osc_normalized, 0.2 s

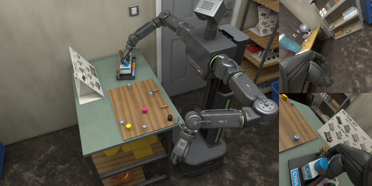R 463 -473 127, 0 0 -100, 97 26 0, 24, tips 13 19 104, 20 56 105, 5 55 105, -8 36 47, -18 35 43. L 472 487 230, 0 0 -100, -82 -57 0, 39, tips 13 -13 105, 20 -65 106, 6 -65 105, -9 -34 56, -18 -33 50. Base. Camera 733 930 1127, -18 -70 -69, -95 31 -7

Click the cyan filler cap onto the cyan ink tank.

[-0.002, -0.001, 0.018, 0.000, 0.000, 0.000, 0.77, 0.000, 0.000, 0.000, 0.000, 0.000, 0.000, 0.000, 0.000, 0.000, 0.000, 0.000, 0.000, 0.000, 0.000, 0.000, 0.002, -0.001, 0.000, 0.000, 0.000, 0.000, 0.02, 0.000, 0.000, 0.000, 0.000, 0.000, 0.000, 0.000, 0.000, 0.000, 0.000, 0.000, 0.000, 0.000, 0.000, 0.000, 0.000, 0.000, 0.000]
